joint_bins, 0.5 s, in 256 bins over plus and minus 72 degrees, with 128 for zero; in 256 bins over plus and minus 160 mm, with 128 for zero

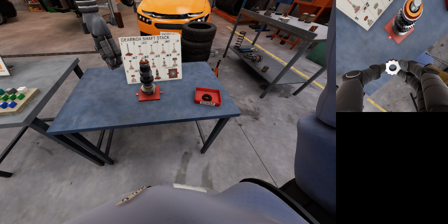R joints 146 -8 -127 95 -40 54 -30, 652 224 270, -3 -2 -100, -68 -73 4, 29, tips 0 -26 176, 15 26 177, -15 25 177. Torso joints 495. Base. Camera 131 -5 525, 63 -4 -77, -6 -100 0

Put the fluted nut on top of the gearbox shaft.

139 127 103 133 158 130 38 24 128 128 128 128 128 128 128 128 128 128 128 128 128
